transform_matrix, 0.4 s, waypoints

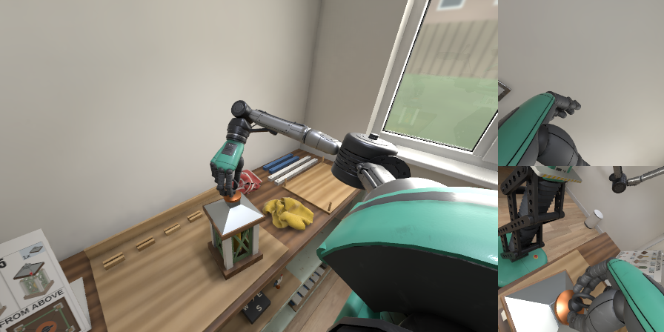R 442 -354 307, 1 1 -100, -35 94 1, 26, tips 15 26 125, 24 67 126, 6 67 126, -10 40 66, -22 39 60. L 465 295 644, 22 -97 2, -97 -22 -9, 96, tips 15 12 123, 21 -106 124, 4 -106 125, -13 -107 122, -28 -104 102. Base. Head -44 30. Camera 69 -63 655, 62 -60 -50, -69 -72 1
right matrix: -0.935 -0.354 0.008 0.442 -0.354 0.935 0.010 -0.354 -0.011 0.006 -1.000 0.307; gripper: 0.026; thumb: 0.015 0.026 0.125; index: 0.024 0.067 0.126; middle: 0.006 0.067 0.126; ring: -0.010 0.040 0.066; little: -0.022 0.039 0.060
left matrix: -0.090 -0.971 0.224 0.465 0.000 -0.225 -0.974 0.295 0.996 -0.087 0.020 0.644; gripper: 0.096; thumb: 0.015 0.012 0.123; index: 0.021 -0.106 0.124; middle: 0.004 -0.106 0.125; ring: -0.013 -0.107 0.122; little: -0.028 -0.104 0.102
base: 0.000 0.000 0.000
head: -0.764 0.518

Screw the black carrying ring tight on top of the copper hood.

right matrix: -0.934 -0.357 0.008 0.442 -0.357 0.934 0.009 -0.354 -0.010 0.006 -1.000 0.306; gripper: 0.016; thumb: 0.015 0.032 0.125; index: 0.024 0.062 0.126; middle: 0.006 0.061 0.126; ring: -0.010 0.040 0.065; little: -0.021 0.039 0.060
left matrix: -0.087 -0.971 0.224 0.465 0.000 -0.225 -0.974 0.295 0.996 -0.085 0.020 0.644
head: -0.762 0.519
